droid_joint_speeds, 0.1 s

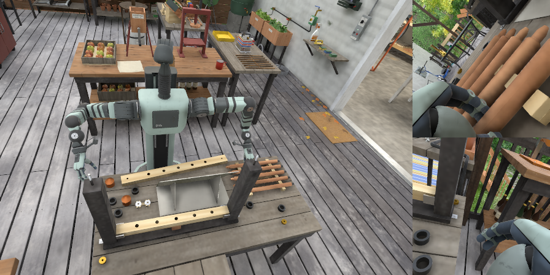R joints 123 135 77 137 68 4 -54, 300 -399 821, 21 44 -87, 91 -42 0, 65, tips 13 0 104, 20 78 105, 5 78 105, -8 34 55. L joints 149 76 -71 96 -63 1 -82, 252 547 670, 24 0 -97, -97 0 -24, 20, tips 13 -23 104, 20 -56 105, 6 -56 105, -8 -34 52. Torso joints 610. Base. Camera 1093 -147 1814, -67 29 -68, 26 95 15

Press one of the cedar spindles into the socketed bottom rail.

[0.00, 0.00, 0.00, 0.00, 0.00, 0.00, 0.00, 0.19, 0.000, 0.000, 0.000, 0.000, 0.000, 0.000, 0.000, 0.000, 0.000, 0.000, 0.000, 0.000, 0.00, -0.04, -0.02, 0.02, -0.03, 0.00, 0.02, 0.93, 0.000, 0.000, 0.000, 0.000, 0.000, 0.000, 0.000, 0.000, 0.000, 0.000, 0.000, -0.014, 0.000, 0.000, 0.000, 0.00]
